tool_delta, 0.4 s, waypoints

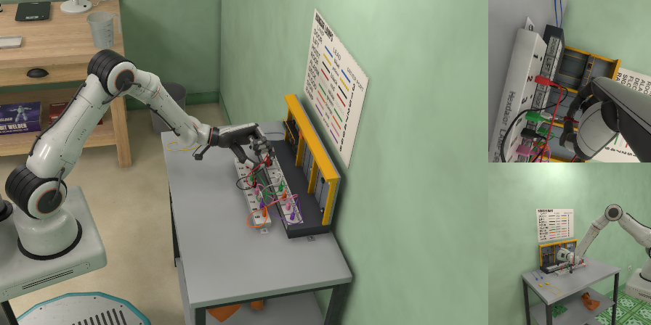R 133 1121 1300, 73 33 -60, 67 -14 73, 0, tips 26 52 154, 28 79 157, 10 64 89, -15 61 79, -32 60 72. Base. Camera 2033, 3 65 76, 100 -4 0

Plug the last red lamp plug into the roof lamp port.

R502530501524513504500t502513494i501488493m500499501r501500500l501500500 B500500500
